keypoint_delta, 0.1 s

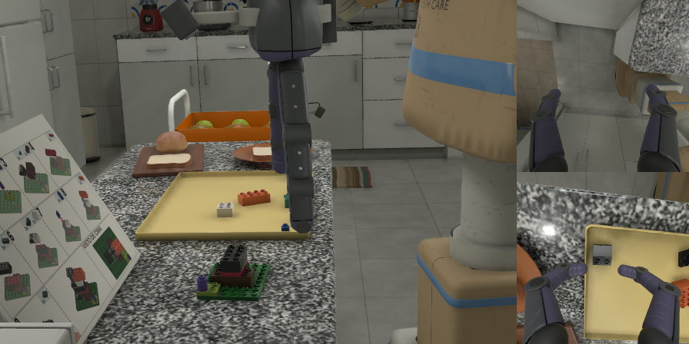R 57 431 1660, 0 100 -1, -3 -1 -100, 41, tips 0 -29 130, 0 29 131. L 18 149 522, 0 100 0, -6 0 100, 126, tips 0 75 146, 0 -74 147. Base. Camera 473, -1 26 97, 100 4 0

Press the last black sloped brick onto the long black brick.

R500509502500499497501500506t500501500i500499499 L500500500
